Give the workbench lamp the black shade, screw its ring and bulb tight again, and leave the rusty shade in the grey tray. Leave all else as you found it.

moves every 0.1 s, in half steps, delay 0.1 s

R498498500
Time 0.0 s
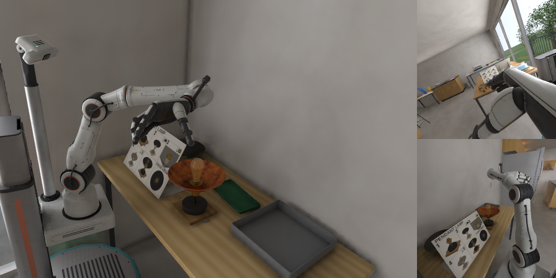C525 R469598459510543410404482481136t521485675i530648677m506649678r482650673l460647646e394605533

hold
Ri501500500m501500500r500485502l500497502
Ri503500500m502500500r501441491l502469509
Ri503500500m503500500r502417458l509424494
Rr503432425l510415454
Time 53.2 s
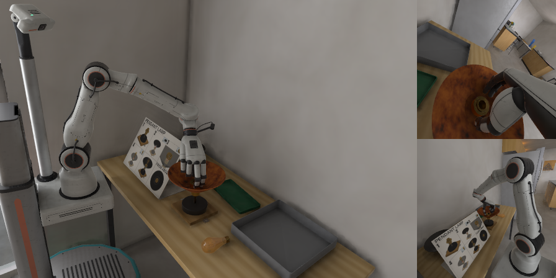C525 R496684537500600500525500403070t521520677i534612678m509612678r486557594l470555584e392577543

hold
hold
Rt500501500i500499500m500499500
Rt500505500i500495500m500495500
hold
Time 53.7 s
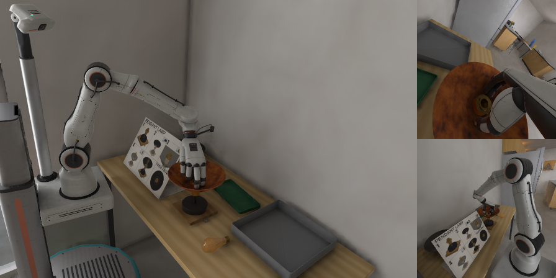C525 R496686537500600500525500403069t521521677i534611678m509611678r486557594l470555584e393578543

Rt500505500i500495500m500495500
Rt500504500i500495500m500495500
Rt500504500i500495500m500495500
Rt500504500i500495500m500495500
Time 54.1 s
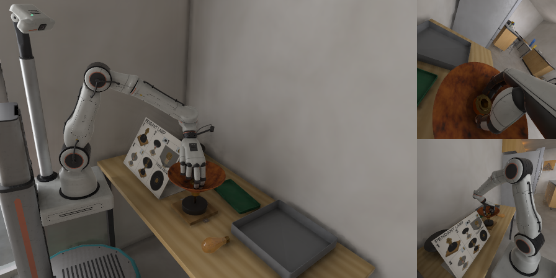C525 R496686537500600500525500403056t521527677i534604678m509604678r486557594l470555584e393578543

Rt500504500i499500500m500495500
Rt500504500m500495500
Rt500506499i499495499m500498499r500500499
Rt501515497i499490498m500494497r500500496l500501497
Rt502523494i499486497m499489496l501500496
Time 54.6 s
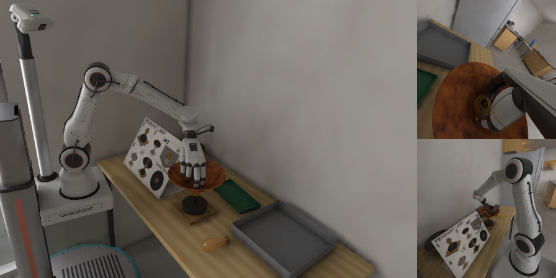C525 R496686537500600500525500403050t521530677i533603678m509601678r486557593l470555584e393578543

Rt502524494i499486497r500500496l501501496
R500498498500486500500t502524494i499485497m499488496r500500496l501501496
R500498498500466500500t502524495m500488497r500500496
R500498498502442500500r500501496l500501497
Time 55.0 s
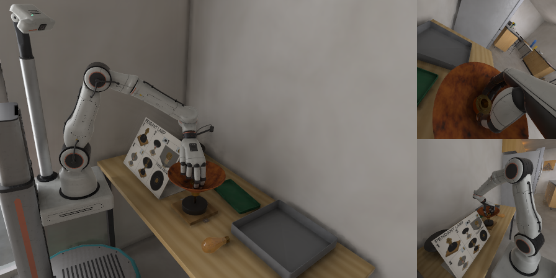C525 R496687537499600500533500406048t521531676i534602678m508600677r486557588l470557579e390577542

R498498500502420500500m500489497r499501496l500501497
R498498500502416498500
R498498500502426498500r499501496l500501497
R496498502502432498500
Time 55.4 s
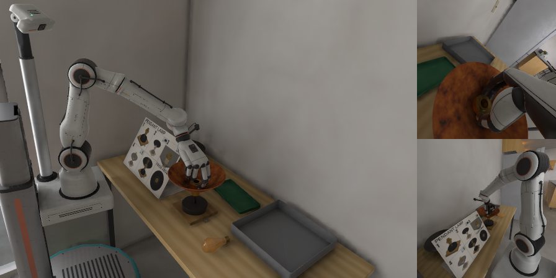C525 R496686537499600500579500438048t521531676i534601678m509600678r486558583l470558575e376574537

R496498502502446498500r500501497l500501497
R496498502502462500500r500502498
R496500502502470500500
R496500502502472500500
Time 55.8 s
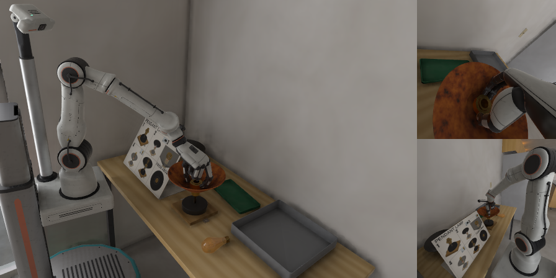C525 R496686537500600499596500471048t520532676i534602678m509600678r486560580l469559572e372573536

R496500502502470500500
R496500502502470502500
R496500502502472502500
R494500503502472502500
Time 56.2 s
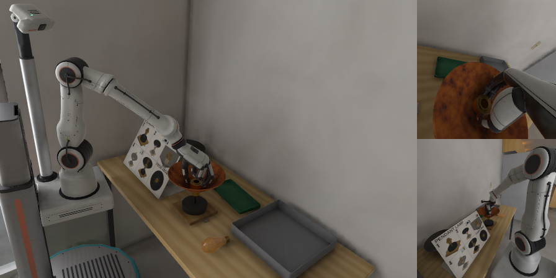C525 R496686537500600499600500493048t520532676i534602678m509600678r486560580l469559572e372573535

R494500503502470502500
R494500503504472502500
R494500505504472502500
R494500505502470502500
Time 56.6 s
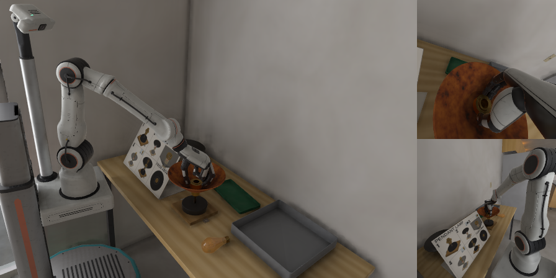C525 R496686536501600499599500515048t520532676i534602678m509600678r486560580l469559572e374573534

R494500505502468502500
R494500505502462502500t505523495m499487496r500501499
R494498505502454502500
R494498505504448504500
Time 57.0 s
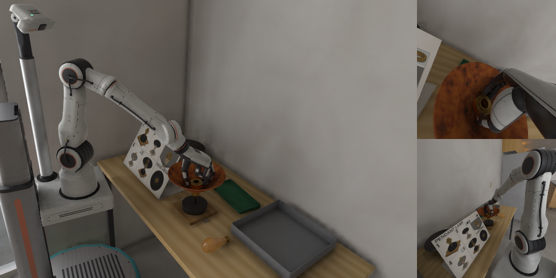C525 R496686536501600498591500541048t520532676i534602678m508600678r486561579l469559572e378574533

R494500503504444504500
R492500503502430504500
R493498505502418504500
R492498503502410504500
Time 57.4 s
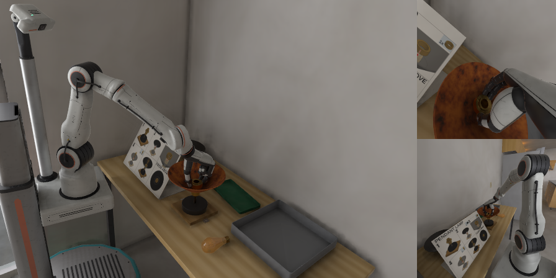C525 R497686537501600498561500579048t520532676i534602678m508600678r486561579l469559572e391577529

R492498503502410504500
R492498503503428506500
R492498501503452506500
R492498501501476506500
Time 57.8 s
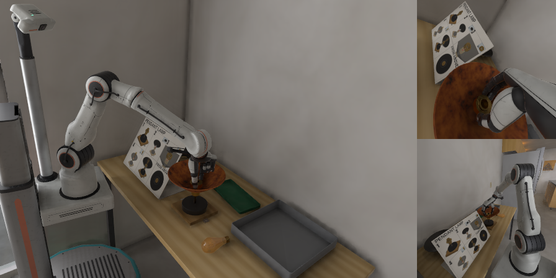C525 R497686537502600500506500600048t520531676i534602678m508600678r486561579l469559572e406584526

hold
R492498501500498504500
hold
hold
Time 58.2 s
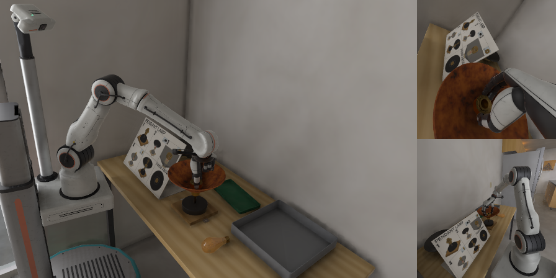C525 R497686537501600500499500600048t520531676i534602678m508600678r486561579l469559572e408585525

Rt504518496i499489498m500491497
Rt501506499i500496499m500497499
Rt500499500i500501500m500501500
R492498501500504502500m500501500
R492498501500522502500t501499500i500502500m500502500
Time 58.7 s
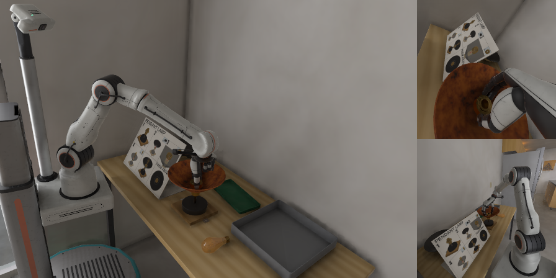C525 R496686537500600500500500600052t518529677i534603678m508602678r486561579l469559572e408584525

R494498501500546500500t501498500i500502500m500502500
R496498500498572500500t502495500i500506500m500505500r500499502l500499502
R498498502498590500500t502493500i500506500m501508500l501496504
R496496502500590498500t501495500m501507499r500497509l500499506
